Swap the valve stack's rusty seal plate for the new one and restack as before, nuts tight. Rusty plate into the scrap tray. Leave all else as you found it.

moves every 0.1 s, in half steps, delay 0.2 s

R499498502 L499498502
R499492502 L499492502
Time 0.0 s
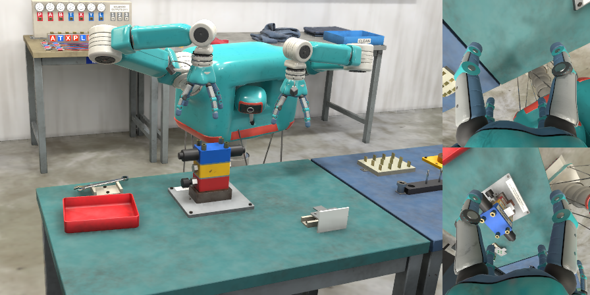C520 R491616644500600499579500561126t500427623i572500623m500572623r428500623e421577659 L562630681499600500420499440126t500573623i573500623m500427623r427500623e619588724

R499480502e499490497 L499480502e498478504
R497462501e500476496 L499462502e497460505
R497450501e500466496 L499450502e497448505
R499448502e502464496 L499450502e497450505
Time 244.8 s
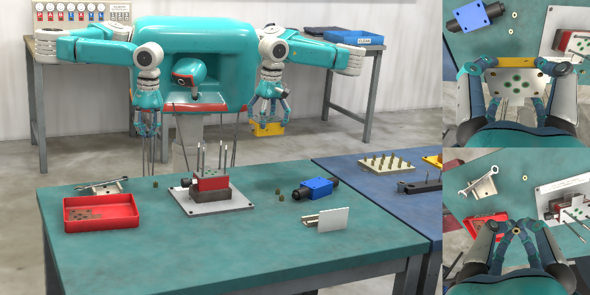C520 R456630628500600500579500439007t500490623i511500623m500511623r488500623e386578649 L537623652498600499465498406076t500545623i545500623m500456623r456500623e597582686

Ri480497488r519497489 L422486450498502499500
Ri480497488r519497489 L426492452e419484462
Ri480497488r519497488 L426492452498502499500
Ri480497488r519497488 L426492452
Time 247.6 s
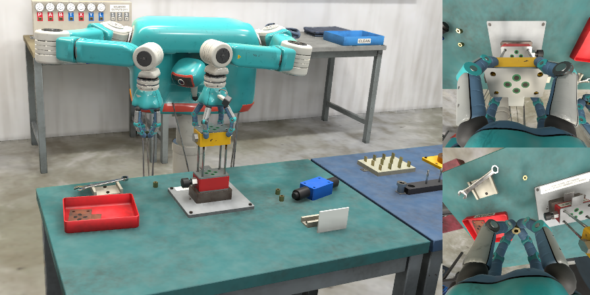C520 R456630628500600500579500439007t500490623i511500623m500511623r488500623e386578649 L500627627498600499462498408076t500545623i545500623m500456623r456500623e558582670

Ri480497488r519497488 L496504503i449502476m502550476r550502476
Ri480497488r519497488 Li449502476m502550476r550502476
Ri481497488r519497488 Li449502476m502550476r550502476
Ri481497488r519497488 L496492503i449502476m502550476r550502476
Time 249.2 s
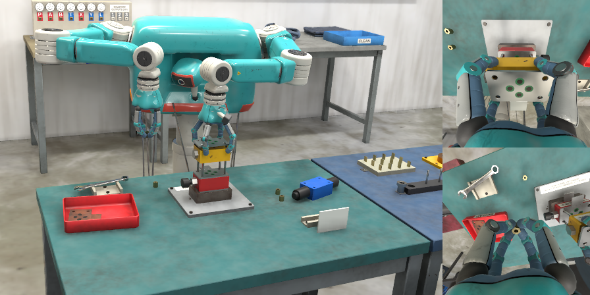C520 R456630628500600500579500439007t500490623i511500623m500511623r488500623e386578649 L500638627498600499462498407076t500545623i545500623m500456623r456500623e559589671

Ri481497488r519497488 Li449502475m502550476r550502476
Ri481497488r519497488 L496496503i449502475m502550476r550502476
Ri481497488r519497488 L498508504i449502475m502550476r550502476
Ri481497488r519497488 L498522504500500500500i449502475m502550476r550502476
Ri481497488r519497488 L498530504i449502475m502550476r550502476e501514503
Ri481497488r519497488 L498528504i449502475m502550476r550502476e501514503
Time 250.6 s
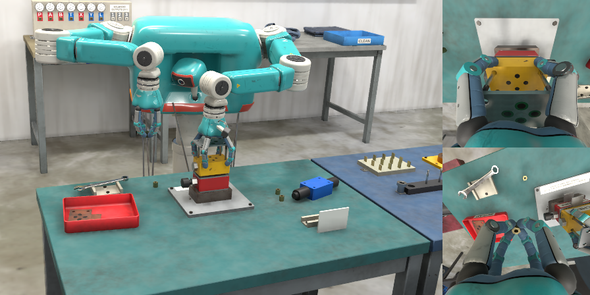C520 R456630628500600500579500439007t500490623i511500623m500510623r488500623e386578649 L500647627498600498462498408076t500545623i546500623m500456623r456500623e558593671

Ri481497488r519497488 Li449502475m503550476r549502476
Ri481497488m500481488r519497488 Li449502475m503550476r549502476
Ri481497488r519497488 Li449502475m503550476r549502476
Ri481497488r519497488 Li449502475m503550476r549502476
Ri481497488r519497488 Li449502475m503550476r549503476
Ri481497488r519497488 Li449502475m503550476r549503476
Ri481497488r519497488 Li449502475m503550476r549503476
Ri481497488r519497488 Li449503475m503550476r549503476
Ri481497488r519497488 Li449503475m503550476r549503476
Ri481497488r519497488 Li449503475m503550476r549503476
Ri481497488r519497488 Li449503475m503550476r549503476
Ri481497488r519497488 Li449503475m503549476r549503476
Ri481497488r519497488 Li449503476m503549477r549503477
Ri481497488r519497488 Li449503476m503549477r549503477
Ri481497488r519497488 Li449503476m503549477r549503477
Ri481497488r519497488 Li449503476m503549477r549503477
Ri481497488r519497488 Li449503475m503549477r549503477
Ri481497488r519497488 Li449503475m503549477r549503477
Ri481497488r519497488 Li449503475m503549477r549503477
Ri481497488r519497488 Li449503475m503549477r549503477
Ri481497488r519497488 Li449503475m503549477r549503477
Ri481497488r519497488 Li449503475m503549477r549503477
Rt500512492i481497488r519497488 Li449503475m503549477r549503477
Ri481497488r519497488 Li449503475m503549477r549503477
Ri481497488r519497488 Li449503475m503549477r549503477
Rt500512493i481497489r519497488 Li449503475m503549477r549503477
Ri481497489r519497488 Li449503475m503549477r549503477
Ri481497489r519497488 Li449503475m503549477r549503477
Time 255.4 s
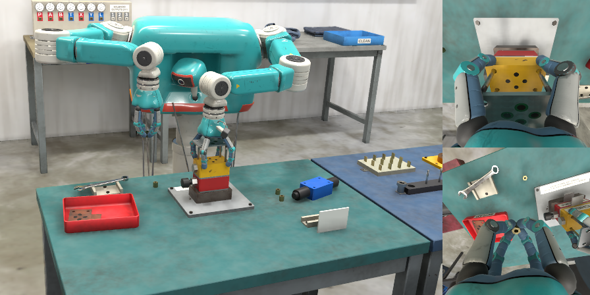C520 R456630628500600500579500439007t500490622i511500623m500510623r488500623e386578649 L500648627498600498462497407085t500550623i550500623m500452623r452500623e558593671

Ri481497488r519497488 Lt500506500i506500500m500492500r492500500
Ri481497489r519497488 Li503500500
Ri481497489r519497488 L504506502i501500501m500498501
Ri481497489r519497488 Lt500499500m500501501
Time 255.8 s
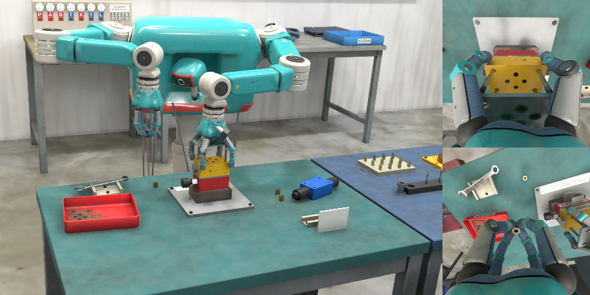C520 R456630628500600500579500439007t500490622i511500623m500510623r488500623e386578649 L499648627498600498462498407105t500559623i559500622m500441622r441500623e558593671

Ri481497488r519497488 L504500502t500498501i500500501m500499501r498500500
Ri481497488r519497488 L504486502t500490501i488500501m500512501r510500501
Ri481497488r519497488 L502468501i487500501m500512501r512500501
Ri481497488r519497488 L497450501t500492500
Ri481497488r519497488 L495444502t500495500i493500500m500507500r508500501
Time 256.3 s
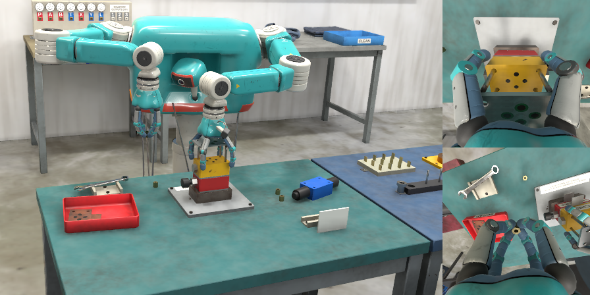C520 R456630628500600500579500439007t500490622i511500623m500510623r488500623e386578649 L500646627498600499462498407096t500554624i555500624m500444624r443500623e558592671

Ri481497488r519497488 L495448502t500506499i506500499m500495499r495500499
Ri481497488r519497488 L496458498
Ri481497488r519497488 L498476499r493500499
Ri481497488r519497488 L499490502t500502500
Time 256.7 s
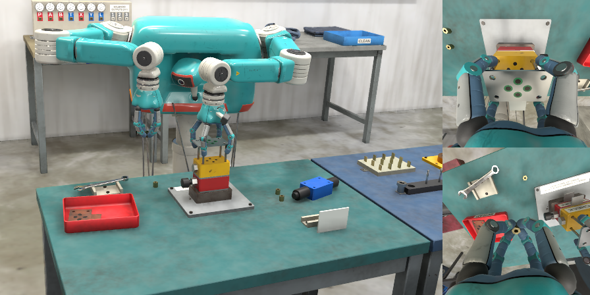C520 R456630628500600500579500439007t500490622i511500623m500510623r488500623e386578649 L499636626498600498462498407088t500551623i549500624m500450624r450500624e558586670

Ri481497488r519497488
Ri481497488r519497488
Ri481497488r519497488
Ri481497488r519497488
Ri481497488r519497488
Ri481497488r519497488
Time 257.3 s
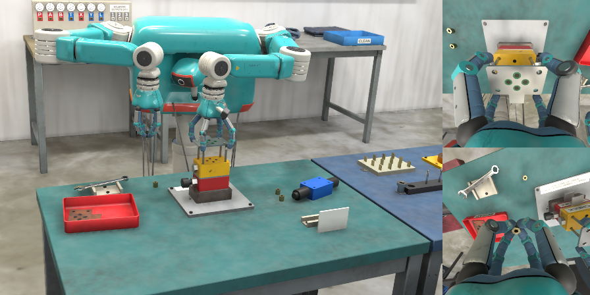C520 R456630628500600500579500439007t500490622i511500623m500510623r488500623e386578649 L499634626498600499462498407096t500555623i555500623m500445623r445500623e557586670

Ri481497488r519497488 L499498502
Ri481497488r519497488
Ri481497488r519497488
Ri481497488r519497488
Ri481497489r519497488
Ri481497489r519497488 Lt500496500i498500500m500502500r502500500
Ri481497489r519497488 L498498504t500492500i494500500m500505500r505500500
Ri481497488r519497488 Lt500493500
Ri481497488r519497488 Lt500497500i494500500m500506500r505500500
Ri481497488r519497488 Li494500500m500505500r505500500
Ri481497488r519497488 Li494500500m500505500r505500500
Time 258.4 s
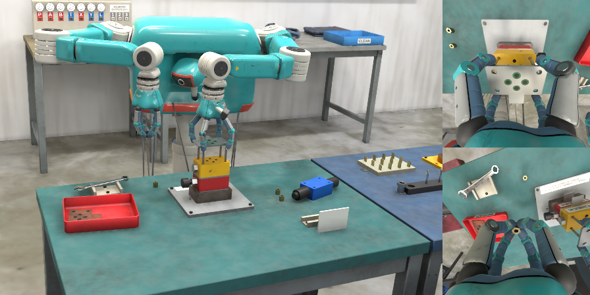C520 R456630628500600500579500439007t500490622i511500623m500510623r488500623e386578649 L499634626498600499462498407085t500549623i549500623m500450623r449500623e557586670

Ri481497488r519497488 Lt500499500i499500500m500501500r501500500
Ri481497489r519497488 Lt500497500
Ri481497489r519497488 Lt500499500i497500500m500503500r503500500
Ri481497489r519497488 Lt500496500i490500500m500510500r510500500
Ri481497488r519497488 Lt500492500i483500499m500516499r516500499
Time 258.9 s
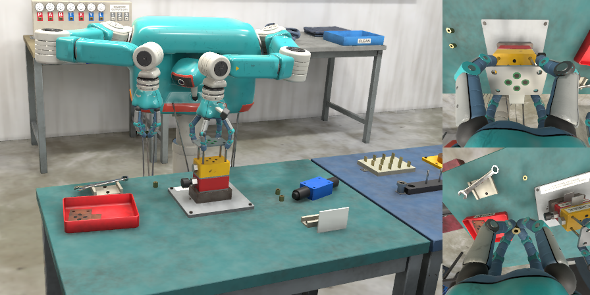C520 R456630628500600500579500439007t500490622i511500623m500510623r488500623e386578649 L499634626498600499462498407083t500548623i548500623m500452623r452500623e557586670

Ri481497488r519497488 Lt500490499i482500498m500518498r518500498
Ri481497488r519497488 Lt500490499m500515498r514500498
Ri481497489r519497488 L501494503t500487498i485500497m500512498r513500498
Ri481497489r519497488 L501492503m500509499r509500499
Ri481497489r519497488 L504492502i486501497r509501499
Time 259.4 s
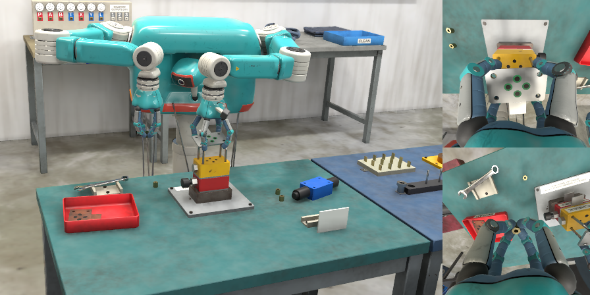C520 R456630628500600500579500439007t500490622i511500623m500510623r488500623e386578649 L499635626498600499462498407067t500543623i539500623m500463622r463500622e557586670

Ri481497488r519497488 L505494504t500487498i486501497m500510498r512501498
Ri481497488r519497488 Lt500489498i489501498m500510498r512501498
Ri481497488r519497488 Lt500490498i490501498r511501498
Ri481497489r519497488 Lt500493499i489500497m500510498r510500497
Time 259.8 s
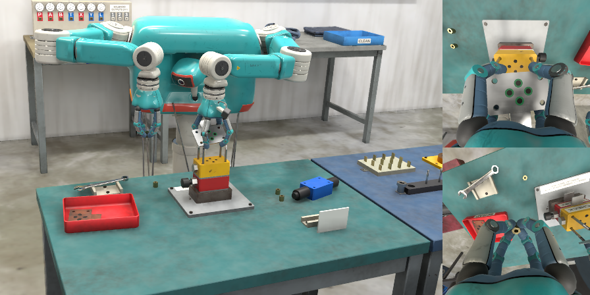C520 R456630628500600500579500439007t500490622i511500623m500510623r488500623e386578649 L499634627498600499462498407046t500532622i527500621m500473621r472500621e558586671

Rt500511494i481497489r519497488 Lt500495499i487500496m500509498r509500497
Ri481497489r519497488 Lm500506499r507500499
Ri481497488r519497488 Li487500495m500502500r504500500
Ri481497488r519497488 L501494503t500498500
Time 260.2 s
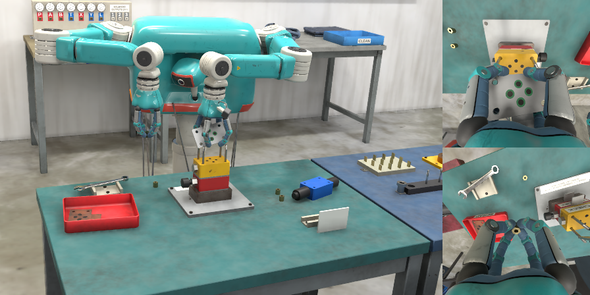C520 R456630628500600500579500439007t500489622i511500623m500510623r488500623e386578649 L500634627498600499462498407027t500523620i524500622m500483619r481500619e558586671

Rt500512493i481497488r519497488 L501492503i487500494m501499501
Ri481497488r519497488 Lm501500500r504501499
Ri481497488r519497488 Li487501494m501500500r504501499
Ri481497488r519497488 L499496502m501501500r504501499
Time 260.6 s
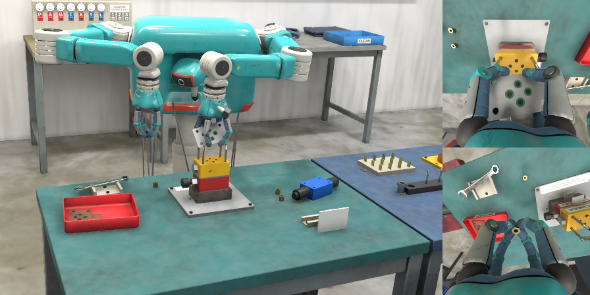C520 R456630628500600500579500439007t500489622i511500623m500510623r488500623e386578649 L500634627498600499462498407026t500522620i523500622m500483619r481500620e559586671

Ri481497488r519497488 Li487501494m501501500r504501499
Ri481497488r519497488 L499492502i487501494m501501500r504501499
Ri481497488r519497488 L499476502i487501494m502501500r504501499
Ri481497488r519497488 L501460503i487501494m502501500r504501499
Ri481497488r520497488 L505454503i487501494m502501500r504501499
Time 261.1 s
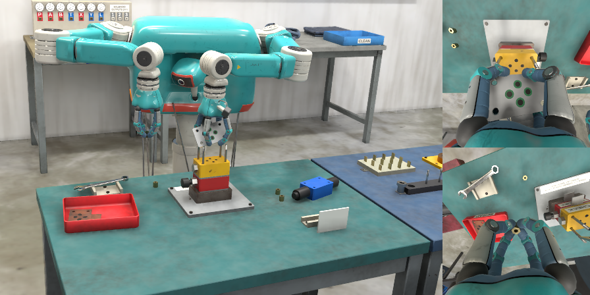C520 R456630628500600500579500439007t500489622i511500623m500510623r488500623e386578649 L500632627498600499462498407026t500522620i523500622m500483620r481500620e558585670

Ri481497488r520497488 L517458506500498500500i487501494m502501500r504501499
Ri481497488r520497488 L541474513499496502500i487501494m502501499r504501499
Ri481497489r519497488 L564488519499492502500i487501494m502501499r504501499e573498515
Ri481497489r520497488 L586496523499492502500i487501494m503501499r504501499e589504522
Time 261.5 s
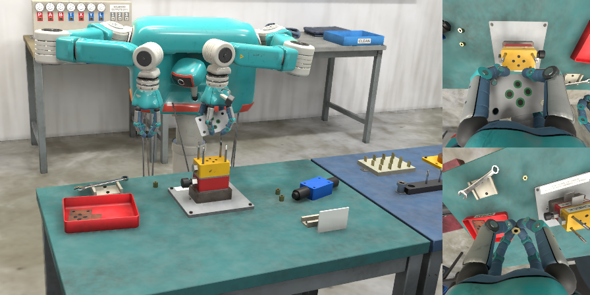C520 R456630628500600500579500439007t500489622i511500623m500510623r488500623e386578649 L504624628498600498464497407026t500522620i523500622m500483620r481500620e563581671

Ri481497489r520497488 L596496526499492502500i487501494m503501500r504501499e598506531
Ri481497488m500482489r520497488 L602500528499492502500i486501493m503500500r503501499e599508538
Ri481497488r519497488 L602502528499490502500i486501493m503500500r503501499e591506541
Ri481497488r519497488 L600506527499490502500i486501493m503500500r503501499
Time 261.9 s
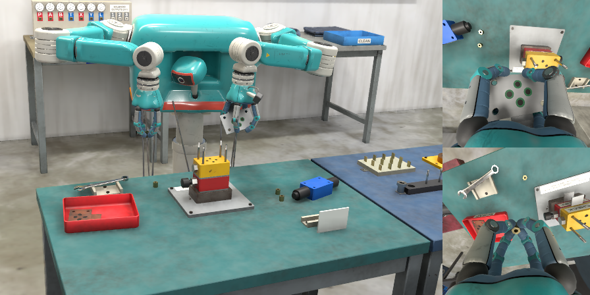C520 R456631628500600500579500439007t500489622i511500623m500510623r488500623e386578649 L524625633497600497470496405025t500522620i523500622m500483619r481500620e583583677

Ri481497488r520497488 L599520529501492503500i487501494m503501501r503501500
Ri481497488r520497488 L596528526501492503500i487501494m503501501r503501500
Ri481497488r520497488 L594538525499492502500i487501494m503501500r503501500
Ri481497488r520497488 L592542526499492502500i487501494m503501499r503501499
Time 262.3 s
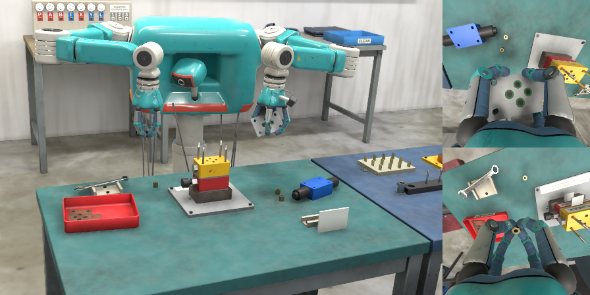C520 R456630628500600500579500439007t500489622i511500623m500510623r488500623e386578649 L545629638495600496476495403026t500522620i523500622m500482620r481500620e601585689

Ri481497488r520497488 L592542526499492502500i487501494m503501499r504501499
Ri481497488r520497488 L590542525499492502500i487501494m503501500r504501499
Ri481497488r520497488 L582544523499492502500i486501493m503501500r503501499
Ri481497488r520497488 L566548520499492502500i486501493m503500500r503501499
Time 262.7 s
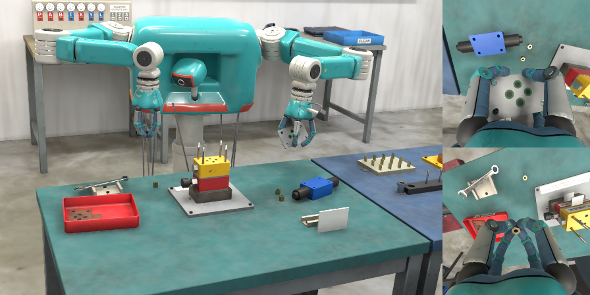C520 R456630628500600500579500439007t500489622i511500623m500510623r488500623e386578649 L565639643494600494482493402026t500522620i523500622m500483620r481500620e613589702

Ri481497489r520497488 L550550515499494502500i487501493m503501500r503501499
Ri481497489r520497488 L537554511i487501494m504501500r503501500
Ri481497488r520497488 L525554507500498500500i487501494m504501500r503501500
Ri481497488r520497488 L516548508i487501494m504501500r503501500
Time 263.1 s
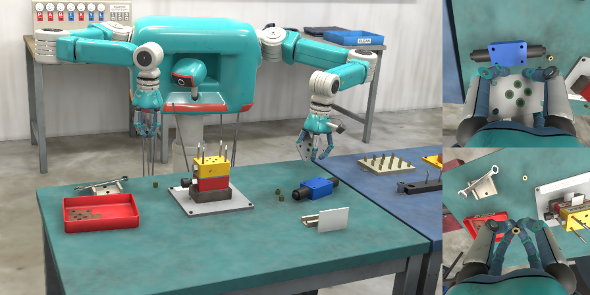C520 R456630628500600500579500439007t500489622i511500623m500510623r488500623e386578649 L577651646494600494486493401026t500522620i523500622m500482620r481500620e618593711

Ri481497488r520497488 L511534505i487501494m504501500r504501499
Ri481496488r520497488 L505516504i487501493m504501499r504501498
Ri481496488r520497488 Li487501493m504501499r504502498
Ri481496488r520497488 Li487501493m504501499r503502499
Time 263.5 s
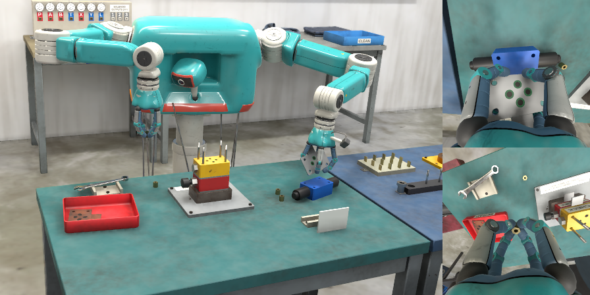C520 R456630628500600500579500439007t500489622i511500623m500510623r488500623e386578649 L580659647494600494487493401026t500522620i523500622m500482620r480500620e619597712

Ri481496489r520497488 Li487501493m504500500r502502500
Ri481496489r520497488 L501500498i487501493m504500500r502502500
Ri481496488r520497488 L504512491i487501494m504500501r502502500e496500494
Ri481496488r520496488 L506522487i487501494m504500500r503502499
Ri481496488r520496488 L504520486i487501494m504501500r503502499
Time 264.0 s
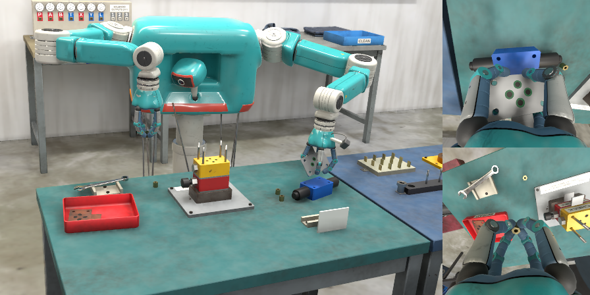C520 R456630628500600500579500439007t500489622i511500623m500510623r488500623e386578649 L580660646494600494487493401026t500522620i523500621m500482619r480500620e618597712

Ri481496488r520496488 L503518493i487501493m504501499r503502499
Ri481496488r520496488 L502512496i487501493m504501500r502502500
Ri481496488r520496488 L500508500i491501496m503501500r501501500
Ri481496488r520496488 L499502502500498500500i498500499m501500500
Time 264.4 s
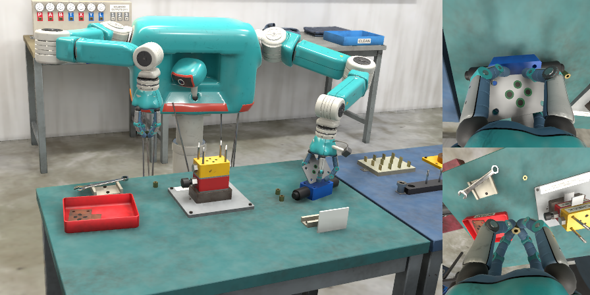C520 R456630628500600500579500439007t500489622i511500623m500510623r488500623e386578649 L581665644494600494487493401026t500522620i523500621m500482620r480500620e617599710

Ri481496488r520496488 L498498504501498498500t500501500i501500500m500499500r499500500
Ri481496489r520496488 L498498504501498498500t500503500i502500500m500497500r498500500
Ri481496489r520496488 L499498502503498499500t500504500i503500500m500496500r496500500
Rt500513493i481496489r520496488 L501498503503498499500t500507501i506500500m500492501r493500501
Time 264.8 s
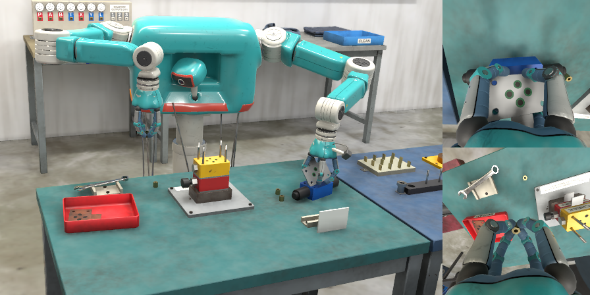C520 R456630628500600500579500439007t500489622i511500623m500510623r488500623e386578649 L581666644494600494488493401027t500522620i524500622m500481620r479500620e617600710

Ri481496488m500483489r520496488 L501498503501498498500t500517502i516500501m500480502r482500502
Ri481496488r520496488 L499496502501498498500t500515502i519500501m500477502r479500502
Ri480496488r520496488 Li519500501m500477502
Ri481496488m500482489r520496488 L500498500503498499500i515500501m500483501r488500501
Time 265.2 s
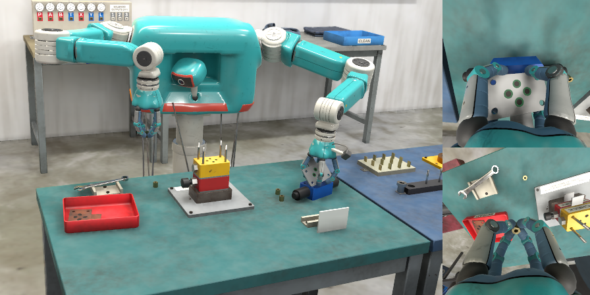C520 R456630628500600500579500439007t500490623i511500623m500510623r488500623e386578649 L581666644495600495489495401051t500534622i532500622m500469621r469500622e616600709

Ri481496488r520496488 Li507500500m500489500r496500500
Ri481496488r520496488 L498500504501498498500t500498500i498500500m500500501r503500500
Ri481496488r520496488 L498500504501498498500t500494500i487500499m500514499r512500499
Ri481496488r520496488 L498498504504498497500t500492500i484500499m500518499r514500499
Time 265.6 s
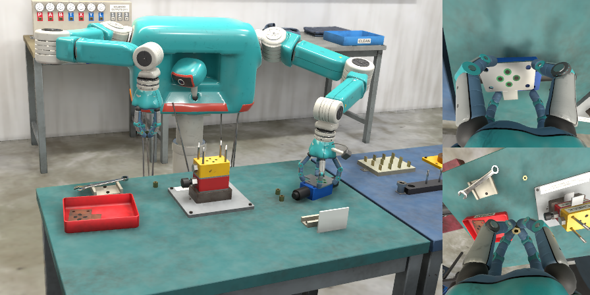C520 R456630628500600500579500439007t500490623i511500623m500511623r488500623e386578649 L581666644496600496491496401077t500540622i548500623m500450623r455500623e616600709

Ri481496488r520496488 Lt500495500i489500499m500515499r509500499
Ri481496488r520496488 Lt500495499i490500499m500512499r507500499
Ri481496488r520496488 L501502503501498498500t500496499i491500499
Ri481496488r520496488 Lt500498499i494500499m500509499r504500499
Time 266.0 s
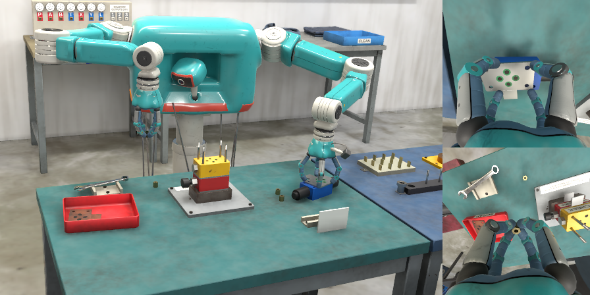C520 R456630628500600500579500439007t500490623i511500623m500511623r488500623e386578649 L581666644498600498492497400069t500538623i543500623m500455623r461500623e616600708

Ri481496488r520496488 Lt500499500i495500500m500507500r502500500
Ri481496488r520496488 Li496500500m500505500r501500500
Ri481496488r520497488 Lt500501500i497500500r499500500
Ri481496488r520497488 L499496502i498500500m500504500
Ri481496488r520497488 L499476502i499500500m500503500
Ri481496488r520497487 L497460505496502498500t500496499i491500499m500511499r506500499
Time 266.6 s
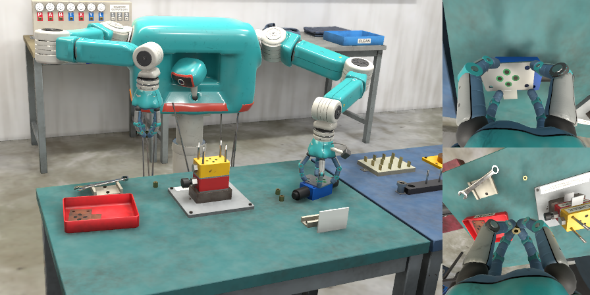C520 R456630628500600500579500439007t500490623i511500623m500511623r488500623e386578649 L581666644499600498493498400070t500538623i543500623m500456623r461500623e615600708

Ri481496488r520497487 L492464516480506491500t500484496i475500494m500525494r522500494
Ri481496488r520497488 L492480527464510483500t500482495i475500493m500525493r524500493
Ri481496488r520497488 L489490532454512480500t500500502i499500501m500501501r500500502
Ri481496488r520497488 L487494532451512477500t500499504i501500504m500499504r499500505
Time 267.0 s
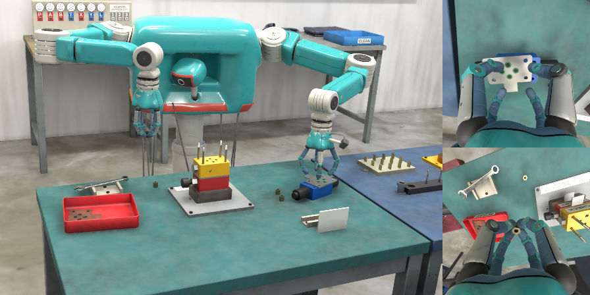C520 R456630628500600500579500439007t500490623i511500623m500511623r488500623e386578649 L580660646505599484488485402038t500526620i525500619m500475619r476500619e619596713

Ri481496488r520497488 L485494533452512475500t500496503i499500504m500501504r501500504
Ri481496488r520497488 L485494531452514475500t500486495i480500493m500520493r519500492
Ri481496488r520497488 L487496532453512473500t500497500i497500500m500503500r503500500
Ri481497488r520497488 L487498532451512472500t500499500i499500500m500501500r501500500
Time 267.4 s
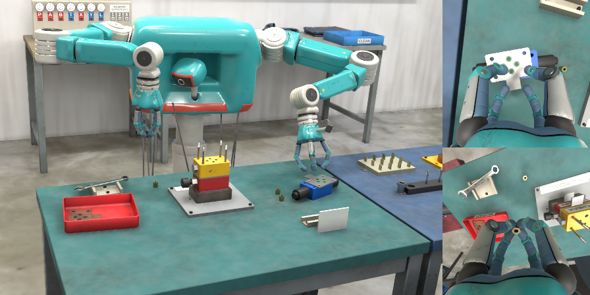C520 R456630628500600500579500439007t500490623i511500623m500511623r488500623e386578649 L577659652519585450474456414030t500522622i522500622m500479622r479500622e623597722

Ri481497488r520497487 L486502529452510471500t500489496i486500494m500514494r514500494
Ri481497488r520497487 L486508529452508471500t500499501i501500502m500499502r499500502
Ri481497488r520497488 L484522530454508471500t500492497i488500495m500512495r512500495
Ri481497488r520497488 L484534530456508471500t500506504i508500505m500491505r491500505
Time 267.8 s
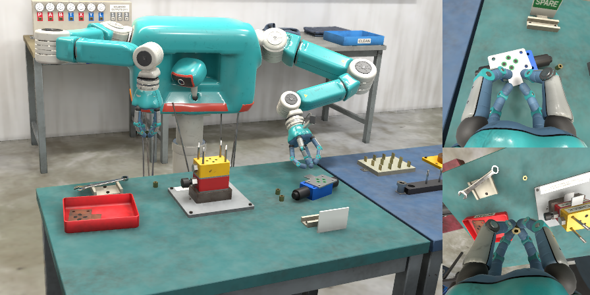C520 R456630628500600500579500439007t500490623i511500623m500511623r488500623e386578649 L575659658530558424457437435012t500514620i511500619m500489619r489500618e622609727

Ri481497488r520497488 L486538529458506471500m500493503
Ri481497488r520497488 L489534524463504476500
Ri481497488r520497488 L493518514478502485500
Ri481497488r520497488 Lt500501500i502500500
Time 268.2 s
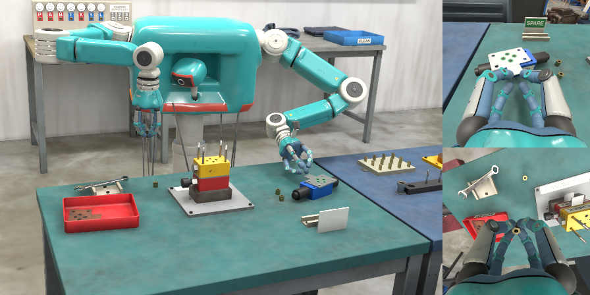C520 R456630628500600500579500439007t500490623i511500623m500511623r488500623e386578649 L572667664535527410442431457024t500519623i518500623m500482623r482500623e617625732

Ri481497488r520497488 L500496500498500499500
Ri481497488r520497487
Ri481497488r520497487
Ri481497488r520497488
Ri481497489r520497488
Ri481497489r520497488 L500498500
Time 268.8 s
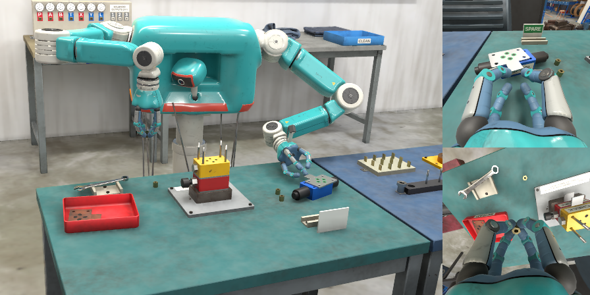C520 R456630628500600500579500439007t500490623i511500623m500511623r488500623e386578649 L572668664536523409440431459026t500520623i519500623m500480623r481500623e616626733

Ri481497488r520497488
Ri481497488r520497488 L500498500
Ri480497488r520497488
Ri481497488r520497488
Ri481497488r520497488
Ri481497488r520497488 L504500491
Ri481497488r520497488 L512504475
Ri481497488r520497488 L515504469500502500500
Ri481497488r520497488 L512502475
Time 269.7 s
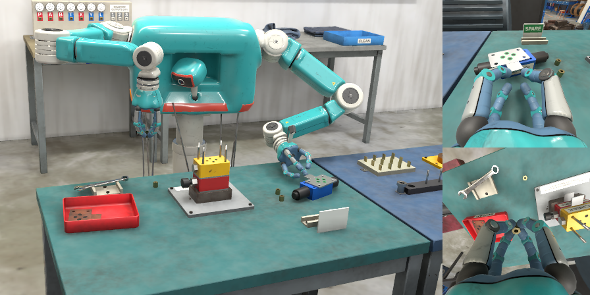C520 R456630628500600500579500439007t500490623i511500623m500511623r488500623e386578649 L573668663536523409440431459026t500520623i519500623m500480623r481500623e616626732

Ri481497488r520497487 L510498478
Ri481497488r520497487 L509498480
Ri481497488r520497488 L505498485
Ri481497489r520497488
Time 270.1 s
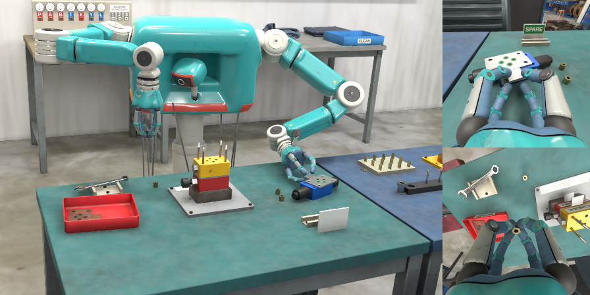C520 R456630628500600500579500439007t500490623i511500623m500511623r488500623e386578649 L575669657535523409440431460026t500520623i519500623m500480623r481500623e616624730

Ri481497489r520497488
Ri481497488r520497488 Lt500498500i498500500m500501500r502500500
Ri481497488r520497488 Lt500495500i495500500m500505500r505500500
Ri481497488r520497488 Lt500495500
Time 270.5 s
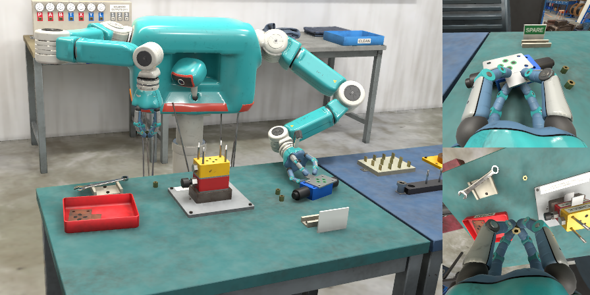C520 R456630628500600500579500439007t500490623i511500623m500511623r489500623e386578649 L576669655535523409440431460026t500520623i519500623m500480623r481500623e616624730

Ri481497488r520497488 Lt500495500i495500500m500505500r506500500
Ri481497488r520497488 Lt500495500i495500500m500505500r506500500
Ri481497488r520497488 Lt500495500i495500500m500505500r506500500
Ri481497489r520497488 Li495500500m500505500r506500500
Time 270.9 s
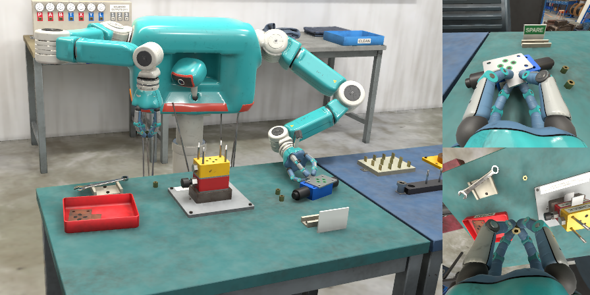C520 R456630628500600500579500439007t500490623i511500623m500511623r488500623e386578649 L576669655535523409440431460015t500514623i514500623m500486623r487500624e616624730

Ri481497489r520497488 Lt500500499i499500500m500505500r506500500
Ri481497488r520497488 Lt500501499m500506499r503500499
Ri481497488r520497488 Li500500499m500506499r501500499
Ri481497488r520497488 Lt500489495i483500491m500513492r516500491
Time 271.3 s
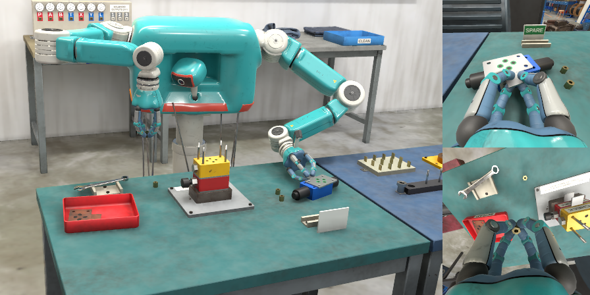C520 R456630628500600500579500439007t500490623i511500623m500511623r488500623e386578649 L576669655535523409440431460009t500513623i513500624m500491624r491500624e616624730

Ri481497488r520497488 Lt500476485i467500475m500528477r532500475
Ri481497488r520497488 Lt500468474i457500457m500538458r541500456
Ri481497489r520497488 Lt500470474i457500454m500539456r541500453
Ri481497489r520497488 Lt500471475r540500454
Ri481497488r520497488
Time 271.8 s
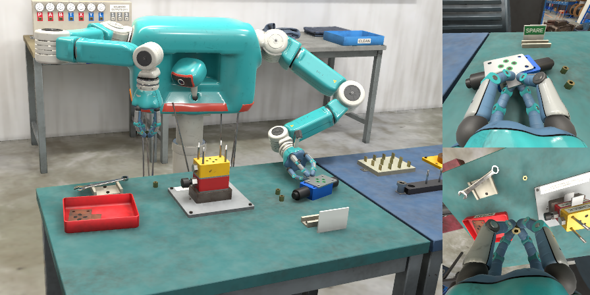C520 R456630628500600500579500439007t500490623i511500623m500511623r488500623e386578649 L576668655535522409440431460002t500509622i511500623m500493622r493500623e616624730

Ri481497488r520497488
Ri481497488r520497488
Ri481497488r520497488 L499492502495500497500
Ri481497488r520497488 L499478502481500493500
Ri481497489r520497488 L494468499479502492500
